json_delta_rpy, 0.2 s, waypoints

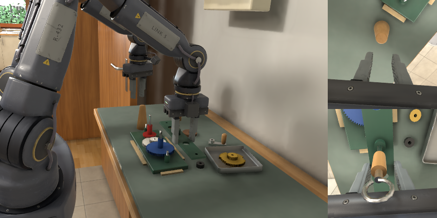R 461 -144 1005, 0 0 -100, 100 -7 0, 39. L 453 228 1028, 0 0 -100, -93 -37 0, 32. Base. Camera 106 -772 1330, 40 86 -32, 91 -40 5

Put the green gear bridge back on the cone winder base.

{"right": {"position": {"x": -7.3, "y": 52.2, "z": 10.4}, "rotation": {"roll": 0.3, "pitch": 0.1, "yaw": 0.0}, "grip": 0.31}, "left": {"position": {"x": -0.1, "y": 0.2, "z": -0.1}, "rotation": {"roll": 0.1, "pitch": 0.0, "yaw": 0.0}}}
